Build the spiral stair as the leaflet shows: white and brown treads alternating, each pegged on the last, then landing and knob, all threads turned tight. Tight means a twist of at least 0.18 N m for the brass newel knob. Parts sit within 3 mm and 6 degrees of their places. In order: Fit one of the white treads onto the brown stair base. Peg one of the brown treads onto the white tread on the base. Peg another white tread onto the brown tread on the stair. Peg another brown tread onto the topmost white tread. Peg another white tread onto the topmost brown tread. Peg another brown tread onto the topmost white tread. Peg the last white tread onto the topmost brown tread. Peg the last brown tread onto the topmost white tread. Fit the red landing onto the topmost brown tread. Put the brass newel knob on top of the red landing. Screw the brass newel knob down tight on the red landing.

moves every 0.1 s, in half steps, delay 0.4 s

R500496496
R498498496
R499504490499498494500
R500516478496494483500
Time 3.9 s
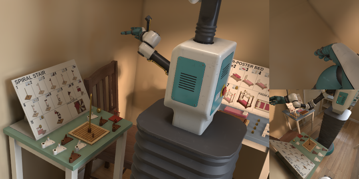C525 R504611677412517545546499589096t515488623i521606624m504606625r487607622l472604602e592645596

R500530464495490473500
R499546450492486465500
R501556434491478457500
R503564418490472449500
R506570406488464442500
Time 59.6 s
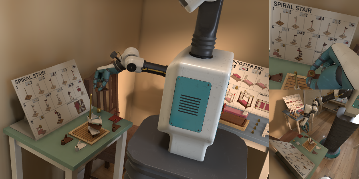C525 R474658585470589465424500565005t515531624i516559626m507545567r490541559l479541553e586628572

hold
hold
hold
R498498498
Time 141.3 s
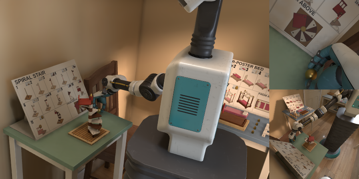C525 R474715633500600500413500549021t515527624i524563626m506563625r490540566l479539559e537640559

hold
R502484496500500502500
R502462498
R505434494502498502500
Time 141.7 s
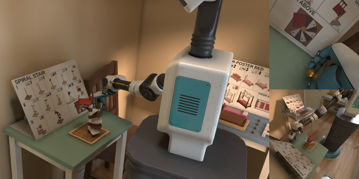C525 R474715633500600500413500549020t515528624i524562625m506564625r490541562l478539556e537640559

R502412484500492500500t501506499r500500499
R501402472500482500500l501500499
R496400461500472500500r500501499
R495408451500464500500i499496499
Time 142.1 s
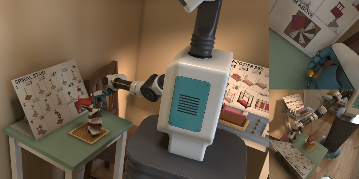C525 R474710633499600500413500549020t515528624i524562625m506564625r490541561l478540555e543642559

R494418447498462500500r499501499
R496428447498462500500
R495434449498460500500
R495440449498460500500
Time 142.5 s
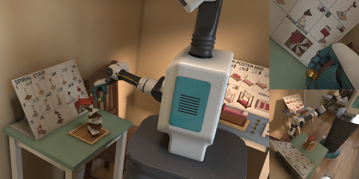C525 R474691627500600501407499536019t515529624i524562625m506564625r490541560l479540554e554642563

R494442449498462500500
R494442447498462500500
R496446447500462502500
R494448447500462502500
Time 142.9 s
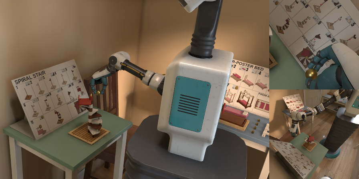C525 R473677617500600500400500509019t515528624i524562625m506564625r490542559l479540554e558639566

R495450449498462500500
R495452449498462500500
R495452449500460500500
R494456447500462500500
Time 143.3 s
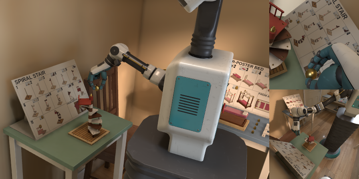C525 R471668608500600500401500485019t515528624i524562625m506564625r490542559l479540554e559637568

R494458447498462500500
R496462447498462500500
R495466449500462500500
R495474451500464500500
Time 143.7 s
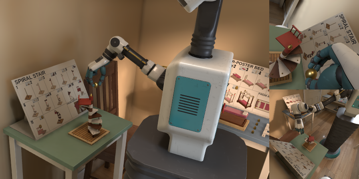C525 R470659598499600500409500458019t515528624i524562625m506564625r490542559l479540554e555635569

R495484455500468500500
R496498459500472500500
R500512468500478500500
R501522476498484500500
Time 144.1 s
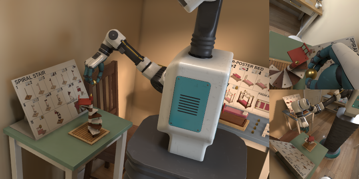C525 R469651587499600500424499435019t515528624i524562625m506564625r490542559l479540554e548634568

R500524484498490498500
R499516490500494498500
R501506494
hold
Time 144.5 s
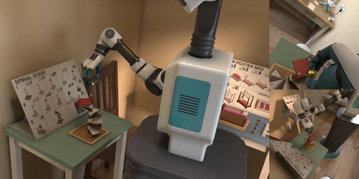C525 R468651579499600500439499421019t515528624i524562625m506564625r490542559l479540554e543636565

hold
hold
R502498498
R504502500
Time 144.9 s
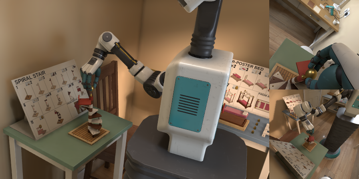C525 R468655577500600499443500418019t515528624i524562625m506564625r490542559l479540554e542638563

R504504500
R502504498
R500506496
R500506496
R500506496
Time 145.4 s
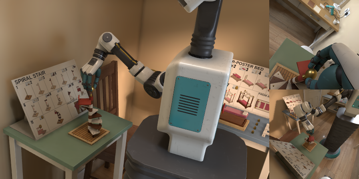C525 R468656578500600499443500418019t515528624i524562625m506564625r490542559l479540554e542638563

R500506498
R502506498
R502506498
R502506496
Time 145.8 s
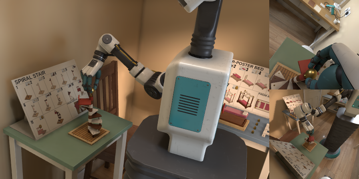C525 R468658578500600499443500418019t515528624i524562625m506564625r490542559l479540554e543639562

R502506496
R502504498
hold
hold
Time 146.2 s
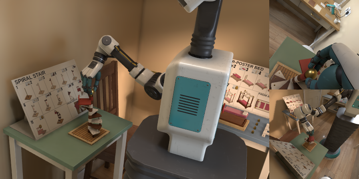C525 R468660578500600499443500418019t515529624i524562625m506564625r490542559l479540554e543640562

R502496498
hold
hold
hold
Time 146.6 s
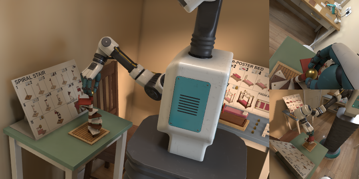C525 R468661578500600499443500418019t515529624i524562625m506564625r490542559l479540554e543640562

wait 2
R500498498502542500500t501507498m500497499l500500499
R500498498502584500500t501512497i499493498m500494498r500500499
R504496496500602500500t502514497i499492498m500493498r500501498l500501498
R502498496500604502500r500501498
R500498496500604502500t503513496r500501498l500501498
R499498494500602500500m499493497
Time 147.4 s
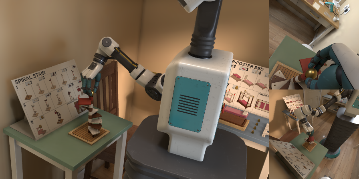C525 R468662578501600500428501430019t515529624i524563625m506564625r490542559l478540554e551642562

R498498496502602500500i498491497
R498498496502600500500
R500498496502602500500
R500498496500600498500
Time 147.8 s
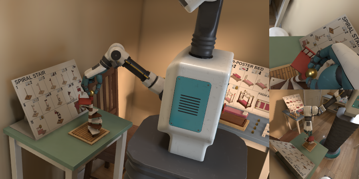C525 R469661578500600499401500488018t515530624i524562626m507564625r490543557l478541552e560647559

R502498496500602498500
R502498496500604498500
R500498496500604498500
R500498496500602498500t502511497i499493498m500495498r500500499
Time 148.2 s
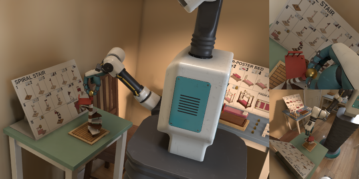C525 R468661578499600500423499563018t515530624i524562625m506563625r490543557l478542551e544660533

R500498496502568498500t501505499i500497499m500498499
R502498496502528498500t500499500i500501500m500501500r500500501
R504498498500472498500t500498500i500503500m500503500r500500501
R504496498500426498500t500496500i499504500m500505500
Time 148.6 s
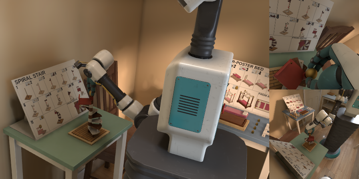C525 R468662578499600499477501597018t515530624i524562625m506563625r490543557l478542551e531659521

R502496498500400500500m500503500
R500496498500394502500i500502500
R498496498500396502500i500503500r500499501l500499501
R498494496500398502500i500502500r500498502l500499503
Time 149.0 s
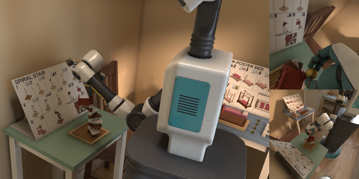C525 R468662578500600500500500600021t515528624i524564626m506565625r490543557l478542551e526657519

R499494494500400502500m500501500r500498503
R501496494500400500500r500497504l501498503
R501496494498400500500r500499506l501499505
R500494496498398502500
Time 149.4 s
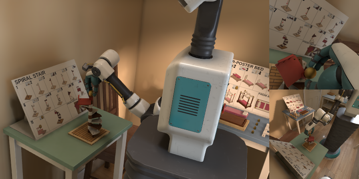C525 R469662578500600500434500575028t515525624i524568625m506568625r490542557l478541551e542661531

R498494496498396502500r500501503l500500503
R498494498498394502500
R498494498498396502500m501500501r500500501
R498494498498396502500r500500501l501500501
